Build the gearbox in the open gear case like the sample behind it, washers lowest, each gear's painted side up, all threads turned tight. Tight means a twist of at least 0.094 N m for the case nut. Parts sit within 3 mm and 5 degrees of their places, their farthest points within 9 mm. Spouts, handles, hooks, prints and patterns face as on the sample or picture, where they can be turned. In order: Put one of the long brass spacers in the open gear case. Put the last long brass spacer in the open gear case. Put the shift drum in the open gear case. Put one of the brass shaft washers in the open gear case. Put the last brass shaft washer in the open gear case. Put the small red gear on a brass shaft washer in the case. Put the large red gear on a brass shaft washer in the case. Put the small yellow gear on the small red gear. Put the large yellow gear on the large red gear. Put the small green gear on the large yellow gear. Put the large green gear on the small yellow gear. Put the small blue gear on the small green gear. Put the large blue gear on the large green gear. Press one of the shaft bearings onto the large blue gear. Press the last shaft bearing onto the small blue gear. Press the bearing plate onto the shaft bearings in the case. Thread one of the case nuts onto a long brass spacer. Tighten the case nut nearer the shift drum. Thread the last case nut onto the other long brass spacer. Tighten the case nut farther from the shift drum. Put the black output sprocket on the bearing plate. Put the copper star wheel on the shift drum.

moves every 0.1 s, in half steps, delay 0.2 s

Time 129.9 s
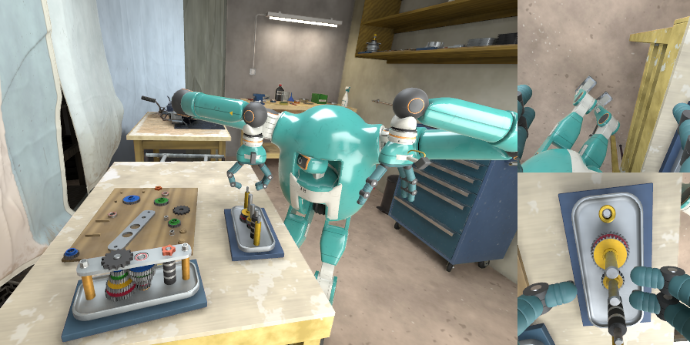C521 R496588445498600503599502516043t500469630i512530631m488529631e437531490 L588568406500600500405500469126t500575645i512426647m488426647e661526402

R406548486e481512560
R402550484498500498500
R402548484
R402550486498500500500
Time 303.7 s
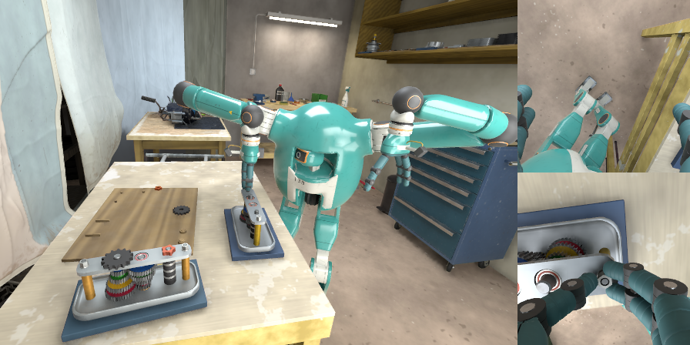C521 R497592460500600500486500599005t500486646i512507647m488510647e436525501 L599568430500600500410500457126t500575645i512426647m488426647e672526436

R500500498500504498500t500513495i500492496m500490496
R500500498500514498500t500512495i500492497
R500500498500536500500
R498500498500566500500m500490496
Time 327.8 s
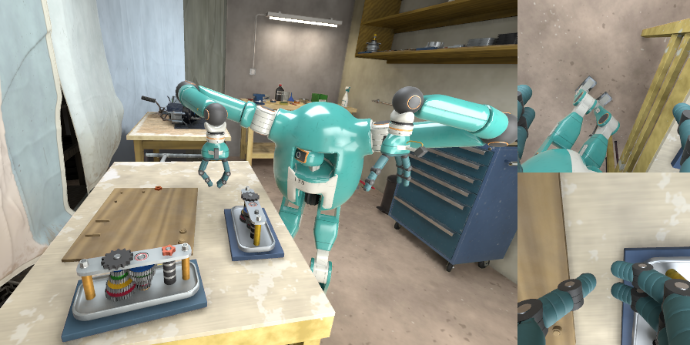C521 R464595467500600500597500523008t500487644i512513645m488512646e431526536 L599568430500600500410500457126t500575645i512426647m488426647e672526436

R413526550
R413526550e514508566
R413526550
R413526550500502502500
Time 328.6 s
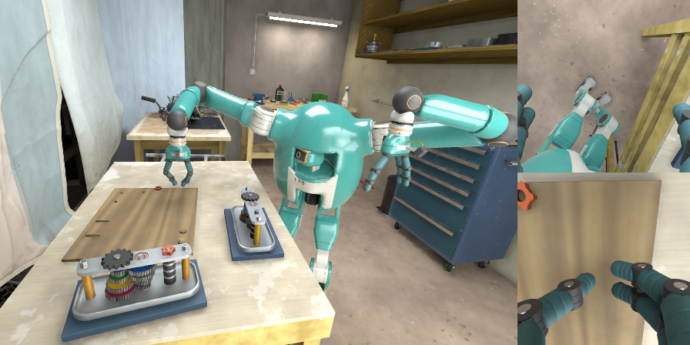C521 R427606489500600500598500522014t500484645i512515647m488515647e437527561 L599568430500600500410500457126t500575645i512426647m488426647e672526436

R427520542
R443516535
R459512523500502500500
R472508515
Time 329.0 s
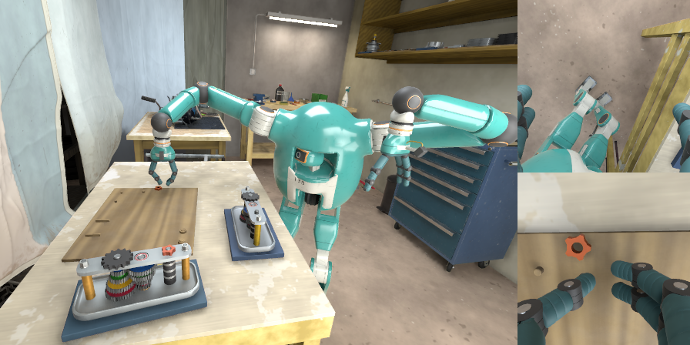C521 R410611499500600500598500522014t500484645i512515647m488515647e438528564 L599568430500600500410500457126t500575645i512426647m488426647e672526436

hold
hold
hold
R500510498
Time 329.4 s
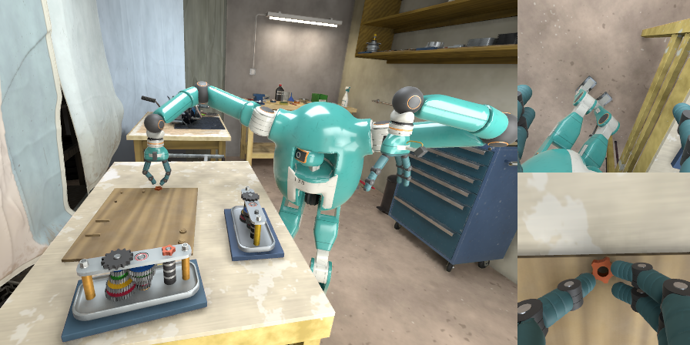C521 R405612502500600500598500521014t500484645i512515647m488515647e438528564 L599568430500600500410500457126t500575645i512426647m488426647e672526436

R500520498
R500522498
R500516498
R500508500
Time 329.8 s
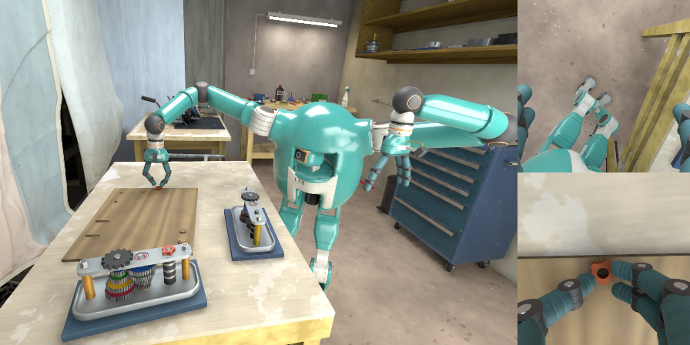C521 R405615502500600500598500521014t500484645i512515647m488515647e438528563 L599568430500600500410500457126t500575645i512426647m488426647e672526436

R500504500
hold
Rt500499501
hold
Rt500502501
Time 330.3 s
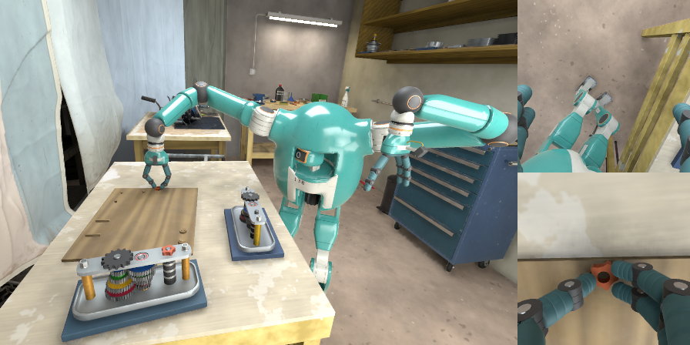C521 R405616501500600500598500521013t500485645i512515647m488515647e437528562 L599568430500600500410500457126t500575645i512426647m488426647e672526436

Rt500504501
Rt500504500
R500504502t500505500m500499500
Rt500505500
Rt500505500
Rt500506500
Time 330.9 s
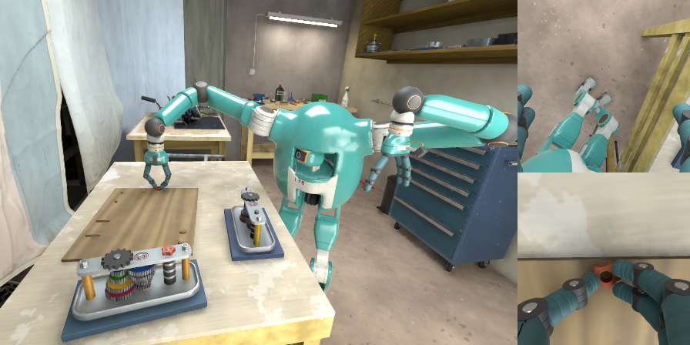C521 R405616501500600499598500521009t500490646i512516647m488516647e437528562 L599568430500600500410500457126t500575645i512426647m488426647e672526436

Rt500503499i500497499m500496499
Rt500508496i500492497m500491497
Rt500513492i500487495m500486494
Rt500515492i500486495m500485494
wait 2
R500502502
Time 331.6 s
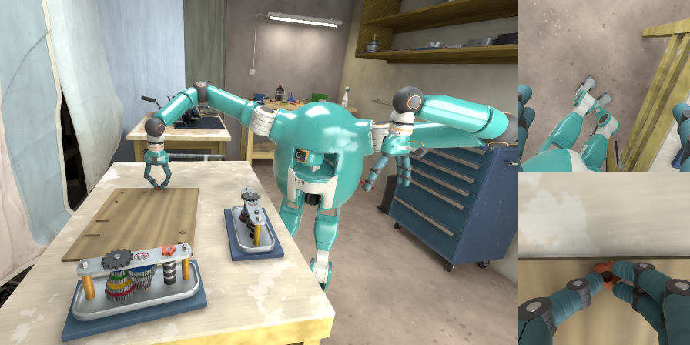C521 R405616501500600499598500521008t500491645i512516647m488516647e437528562 L599568430500600500410500457126t500575645i512426647m488426647e672526436

R500500502
R500496500
R500490500
R502482500
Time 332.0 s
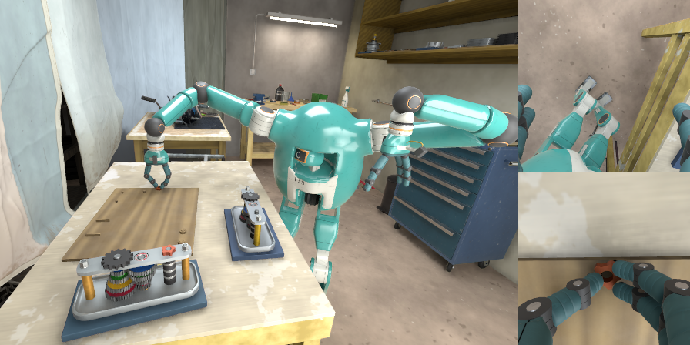C521 R405616502500600500598500521008t500491645i512516647m488516647e438527562 L599568430500600500410500457126t500575645i512426647m488426647e672526436

R504474496
R514468488e502504508
R528464479e500506504
R549464463500502500500e498502496
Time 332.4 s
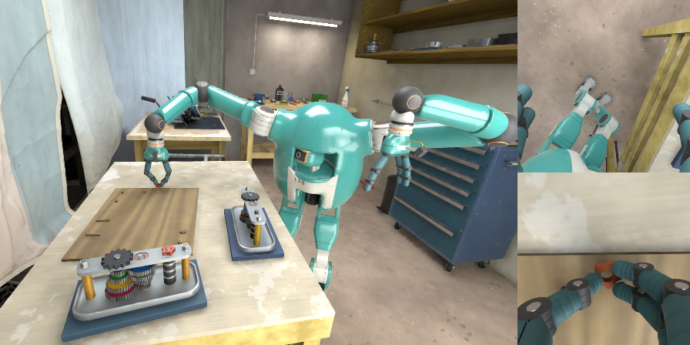C521 R407610500500600500598500521008t500491645i512516647m488516647e438528564 L599568430500600500410500457126t500575645i512426647m488426647e672526436

R567468448502504500500e492498482
R579474436500504500500e487498470
R584478434500504500500e483498460
R583482436500504498500e481502450
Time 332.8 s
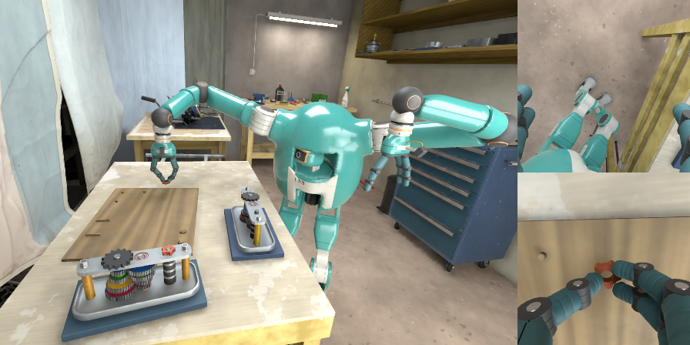C521 R420604490500600500598500519008t500491645i512516647m488516647e437528561 L599568430500600500410500457126t500575645i512426647m488426647e672526436

R584482434500504498500
R584484434500504500500
R584484434500504500500
R583484436500504498500
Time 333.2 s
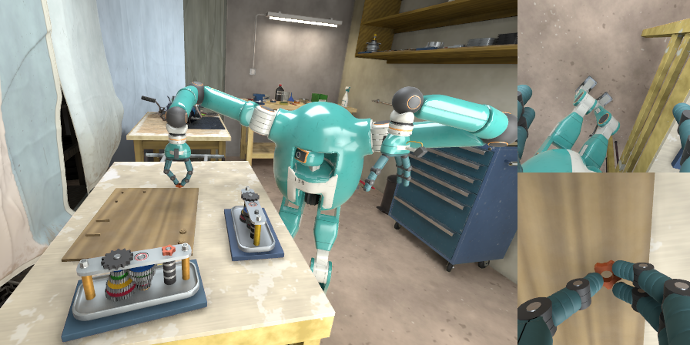C521 R437600476500600500599500516008t500491645i512516647m488516647e433527549 L599568430500600500410500457126t500575645i512426647m488426647e672526436

R583482436500504498500
R584482434500504500500
R584482434498504500500
R582482434498504498500
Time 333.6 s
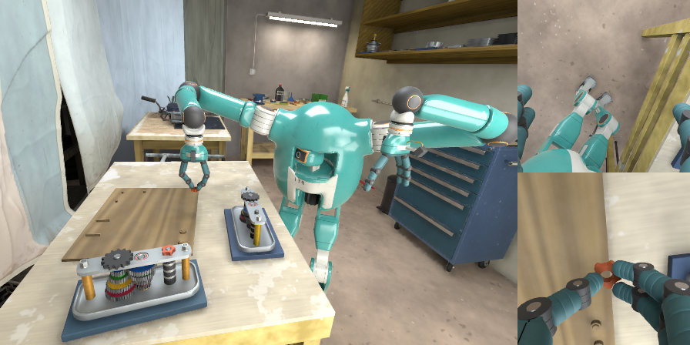C521 R455596462500600501599500513008t500491645i512516647m488516647e430526531 L599568430500600500410500457126t500575645i512426647m488426647e672526436

R582482434500504498500e516486404
R584482434500504500500
R583482436500504500500
R583484436500504498500
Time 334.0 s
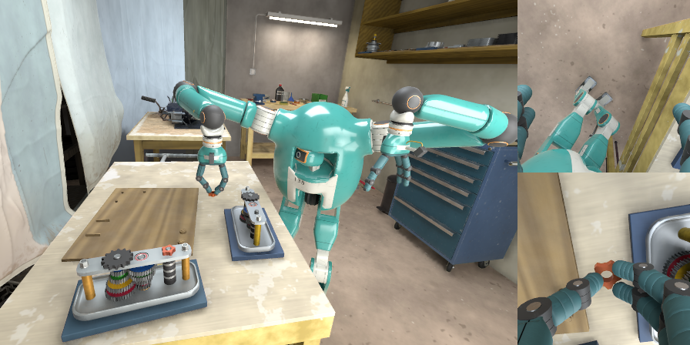C521 R473592447500600500599500510008t500491645i512516647m488516647e434524510 L599568430500600500410500457126t500575645i512426647m488426647e672526436

R583482436500504498500
R583482436498504500500
R581482436498504500500e556488417
R571486442e554488431
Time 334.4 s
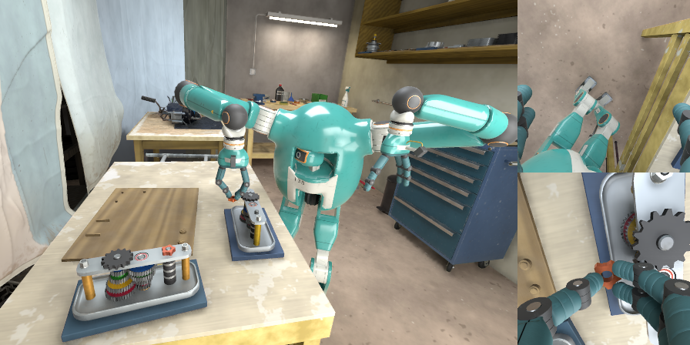C521 R493588431500600500600500507008t500491645i512516647m488516647e442523490 L599568430500600500410500457126t500575645i512426647m488426647e672526436

R561490451500502500500e549492443
R545498465
R531500477498502500500
R514502488
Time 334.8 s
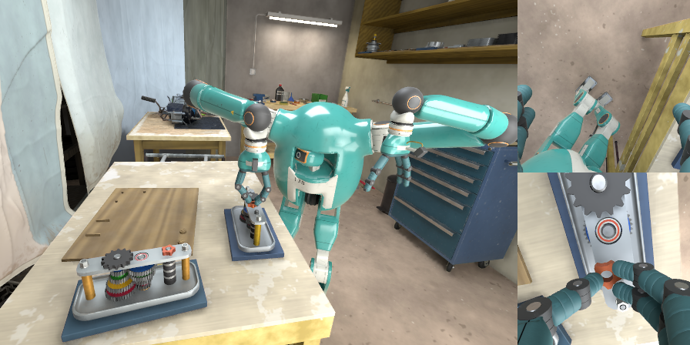C521 R504587422500600501600500505008t500491645i512516647m488516647e453521476 L599568430500600500410500457126t500575645i512426647m488426647e672526436

hold
hold
hold
hold
hold
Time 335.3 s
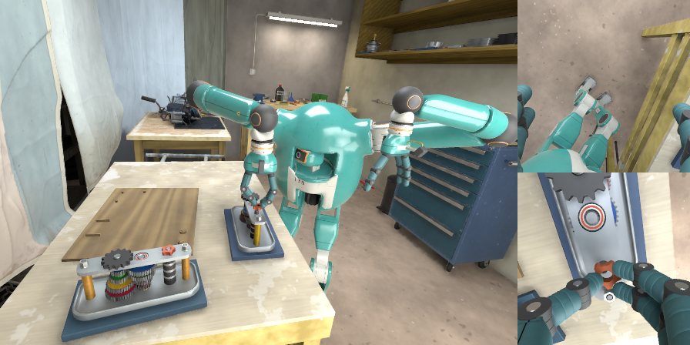C521 R506587421500600500600500505008t500491645i512516647m488516647e454522475 L599568430500600500410500457126t500575645i512426647m488426647e672526436

R498502502
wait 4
R498502500500498498500
R496504498498496498500
R496504498498496498500
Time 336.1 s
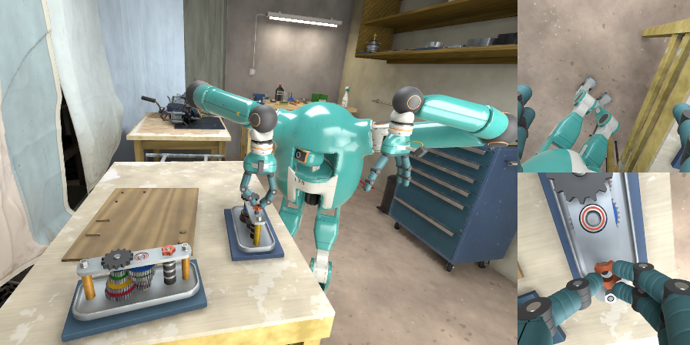C521 R506587421500600500600500505008t500491645i512516647m488516647e454522475 L599568430500600500410500457126t500575645i512426647m488426647e672526436

R498504498
R500506500500498500500
R500508500
R500508500
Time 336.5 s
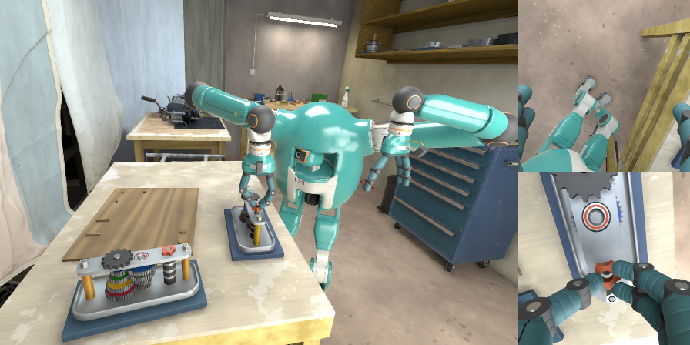C521 R505588421501600499600499507008t500491645i512516647m488516647e453523476 L599568430500600500410500457126t500575645i512426647m488426647e672526436

R500508500
R500510500
R500510500
R500510500
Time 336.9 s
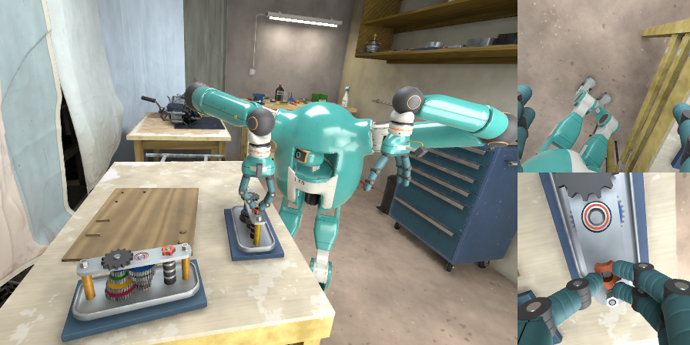C521 R505590421501600499600499507008t500491645i512516647m488516647e453524475 L599568430500600500410500457126t500575645i512426647m488426647e672526436

hold
R500504500
hold
hold
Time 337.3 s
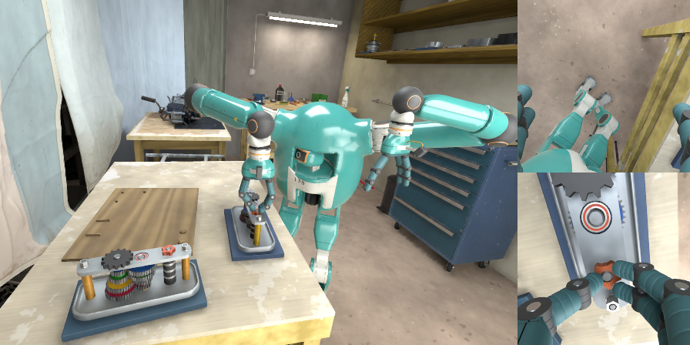C521 R505591421501600499600499507008t500491645i512516647m488516647e453524475 L599569430500600500410500457126t500575645i512426647m488426647e672526436

R500500500
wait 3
Rt500513493i500488495m500488495
Rt500499498i500499498m500499498
Rt500481501i500514500m500515500
Rt500471500i500519500m500522500
Rt500474501i500520501m500521501
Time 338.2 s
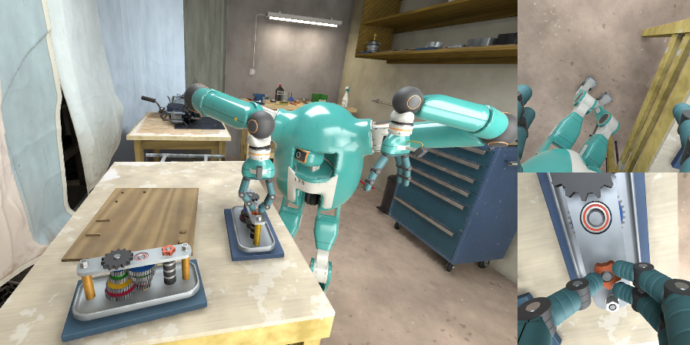C521 R505591421501600499600499507009t500489644i512516646m488515646e453524475 L599568430500600500410500457126t500575645i512426647m488426647e672526436

Rm500512500
Rt500495500i500506500
hold
R500496500
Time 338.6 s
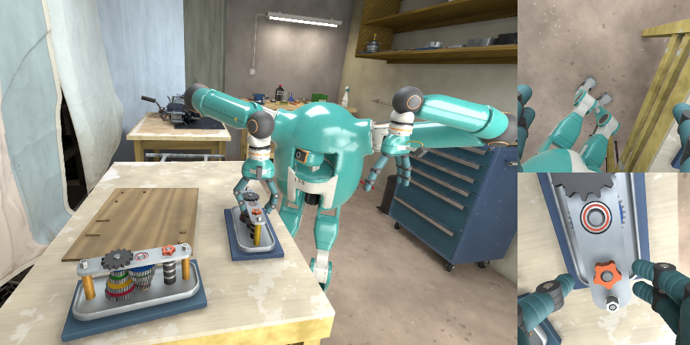C521 R505591421501600499600499507059t500461646i512537647m488538647e453524475 L599568430500600500410500457126t500575645i512426647m488426647e672526436

R500484500
R500466500
R500446502
R500434502502500500500
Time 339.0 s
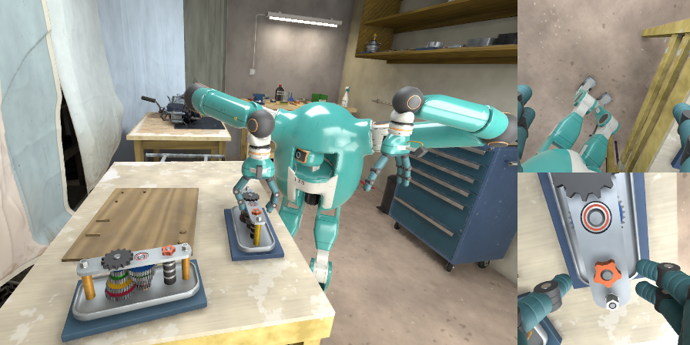C521 R505589421501600499600499507059t500461646i512538647m488538647e453523476 L599568430500600500410500457126t500575645i512426647m488426647e672526436

R500430500502500502500
R500438500e512470504
R502452500e510474504
R500470500
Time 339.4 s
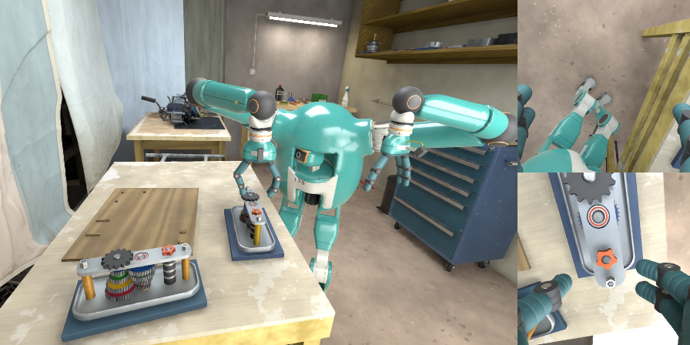C521 R505575421500600500600500507060t500461646i512538647m488538647e455517477 L599568430500600500410500457126t500575645i512426647m488426647e672526436

R500486500
hold
R500500500
hold
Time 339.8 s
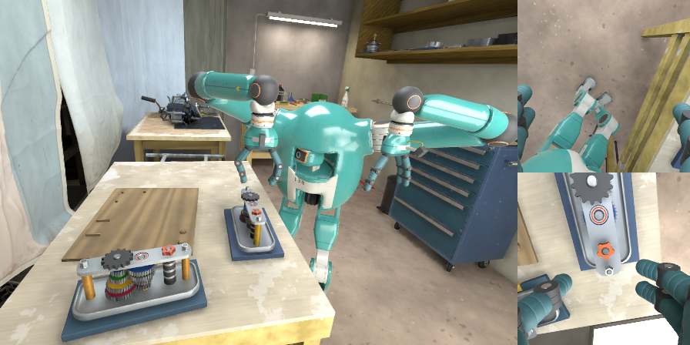C521 R505570421500600500600500508060t500461646i512538647m488538647e455515477 L599568430500600500410500457126t500575645i512426647m488426647e672526436

hold
hold
hold
hold
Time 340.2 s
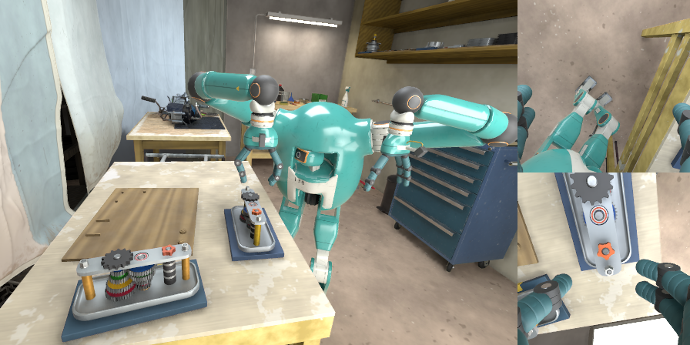C521 R505570421500600500600500507060t500461646i512538647m488538647e456515477 L599568430500600500410500457126t500575645i512426647m488426647e672526436

hold
hold
hold
hold
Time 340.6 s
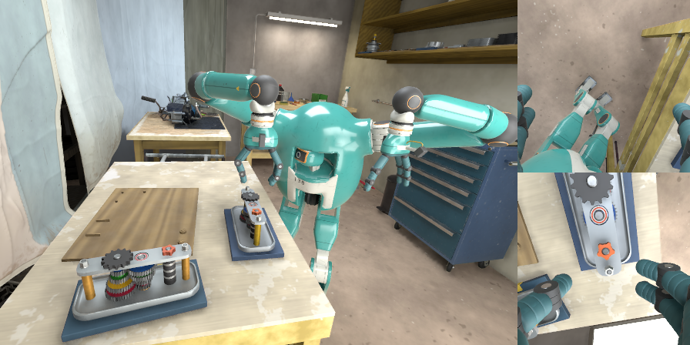C521 R505570421500600500600500507060t500461646i512538647m488538647e456515477 L599568430500600500410500457126t500575645i512426647m488426647e672526436

done
